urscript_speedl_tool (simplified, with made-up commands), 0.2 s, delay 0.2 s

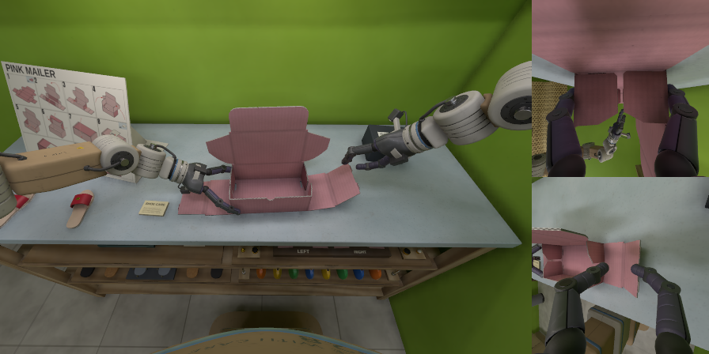R 231 409 385, -43 83 34, 89 45 4, 32, tips 0 -25 145, 0 23 146. L -85 497 364, 84 54 4, -5 0 100, 125, tips 0 72 146, 0 -70 147. Base. Head 0 50. Camera 528, 0 77 64, 100 0 0

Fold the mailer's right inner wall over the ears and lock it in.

right: speedl(in_tool([-0.058, 0.023, 0.155, 0.44, -0.03, 0.18]), a=5)
right: rq_move(223)
right: set_thumb([0.000, 0.034, -0.011])
right: set_index([0.000, -0.049, -0.016])
left: speedl(in_tool([-0.002, 0.000, 0.002, 0.00, 0.00, 0.00]), a=5)
left: rq_move(6)
left: set_thumb([0.000, 0.001, -0.005])
left: set_index([0.000, 0.000, 0.000])
set_base([0.000, 0.000, 0.00])
set_head([0.00, 0.00])
